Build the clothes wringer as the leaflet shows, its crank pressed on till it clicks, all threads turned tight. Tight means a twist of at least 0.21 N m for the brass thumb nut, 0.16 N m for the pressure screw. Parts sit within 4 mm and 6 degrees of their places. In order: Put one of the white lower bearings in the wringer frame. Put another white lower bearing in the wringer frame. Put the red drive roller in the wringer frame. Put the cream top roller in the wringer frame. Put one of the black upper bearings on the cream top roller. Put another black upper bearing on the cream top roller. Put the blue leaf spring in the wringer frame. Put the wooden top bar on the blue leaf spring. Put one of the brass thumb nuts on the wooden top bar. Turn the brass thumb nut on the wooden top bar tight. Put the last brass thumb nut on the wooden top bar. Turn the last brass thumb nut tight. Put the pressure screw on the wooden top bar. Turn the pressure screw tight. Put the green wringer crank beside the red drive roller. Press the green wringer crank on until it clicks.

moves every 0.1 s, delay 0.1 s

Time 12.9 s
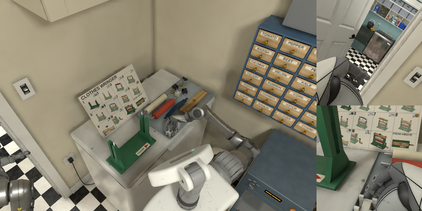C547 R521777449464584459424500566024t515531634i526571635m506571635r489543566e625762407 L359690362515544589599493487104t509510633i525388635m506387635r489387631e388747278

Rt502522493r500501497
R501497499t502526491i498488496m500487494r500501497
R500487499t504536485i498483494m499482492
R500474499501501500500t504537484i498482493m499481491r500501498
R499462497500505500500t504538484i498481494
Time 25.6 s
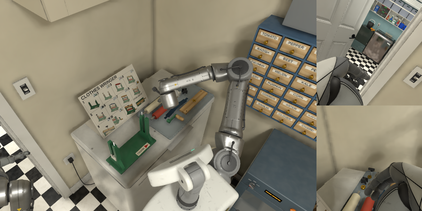C547 R512726477459581541562492578049t513518634i525583635m507584636r489544571e593650434 L359690362515544589599493486104t509510633i525388635m506387635r489387631e388747277

R525525539503500500500e513517505
R525525539e511517505
R525526539502500500500e508518506
R525526540502500500500e506517506
R525526540502499500500e503515506
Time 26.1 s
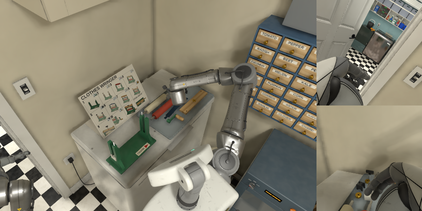C547 R525740499459580544562489578049t513518634i525583635m507584636r489544571e600660437 L359690362515544589599493487104t509510633i525388635m506387635r489387631e388747277

R525525539503499500500
R525525538
R525525538502500500500
R524524537502500500500
R521522534502500500500e490515509
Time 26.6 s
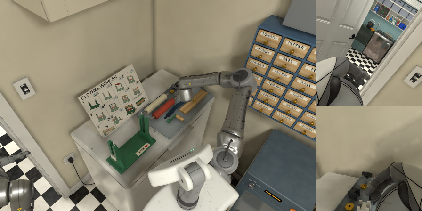C547 R538755521459579545561487578049t513518634i525583635m507584636r489544571e601668440 L359690362515544589599493487104t509510633i525388635m506387635r489387631e388747277

R516516525502500500500e489512508
R510509516
R505504507
R501500502
hold
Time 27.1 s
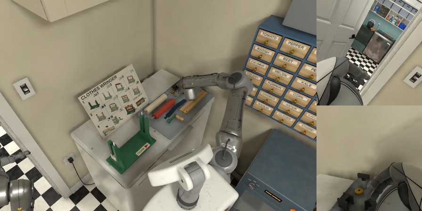C547 R544762531459578547561485578049t513518634i525583635m507584636r489544571e598672442 L359689362515544589599493487104t509510633i525388635m506387635r489387631e388747277

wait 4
R500499499
hold
hold
R496503502t500502501i500498500m500498500
R493507506t501505501i500495500m500495500
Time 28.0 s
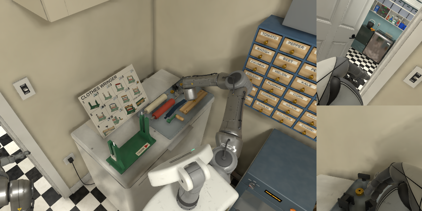C547 R543762532459578547561485578049t513518634i525583635m507584636r489544571e597673443 L359689362515544589599493487104t509510633i525388635m506387635r489387631e388747277

R491509508501501500500m500495500
R491508508t501505500i500495500m500495500
R492508508t501511498i500495499m500495498r500500499
R492508508t500501500i500499500m500498500r500499500
R492509507500501499500t500499500
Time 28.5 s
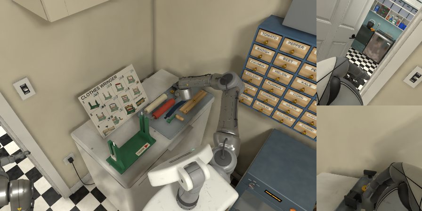C547 R538767537460578548561485577031t515528634i525575635m507576634r489544571e589677446 L359690362515544589599493487104t509510633i525388635m506387635r489387631e388747277

R493511506r500500501
R494511505501500500500t500499500
R498512502
R500511499
R503509498
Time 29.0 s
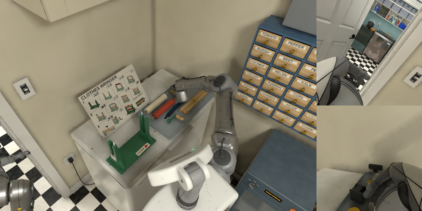C547 R535774539460578548562484577036t514525634i525577635m507577635r489543572e584682448 L359690362515544588599493487104t509510633i525388635m506387635r489387631e388747277

R504505497
R505501496
R506499496
R506499496
hold
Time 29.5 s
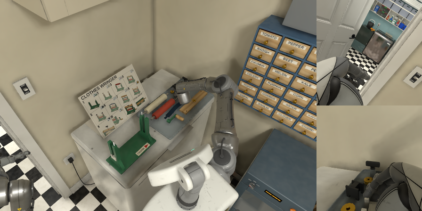C547 R538776538460578548562484577036t514525634i525577635m507577635r489543572e586683448 L359690362515544589599493487104t509510633i525388635m506387635r489387631e388747277

hold
hold
Rt501503500i500497500m500496500
Rt501505500i500495500m500495500
Rm500495500
Rt501504500i500495500m500494500
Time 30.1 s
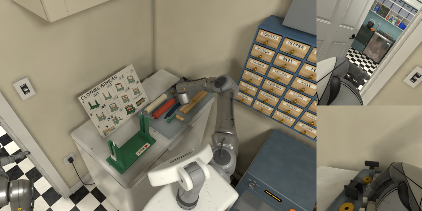C547 R538776538460578548562484577029t515528634i525573635m507573636r489543572e586683448 L359690362515544589599493487104t509510633i525388635m506387635r489387631e388747277

Rt500499500i500495500m500499500
Rt500504499i500498499m500498499
Rt501513496i499496498m499495497r500500497
Rt502522493i499493497m499491496
Rt502523493i499490497m499490496r500500497
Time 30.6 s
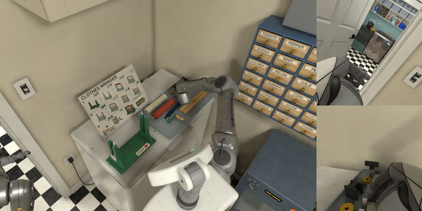C547 R538776538460578548562484577026t515529634i525571635m507571635r489544570e586683448 L359690362515544589599493487104t509510633i525388635m506387635r489387631e388747277

Rt502521493r500500497
Rt502521494m500489496r500500497
Rt501521494r500500497
Rt501521494r500500497
R501492499t503531489i498485496m499485494r500501497e496495500
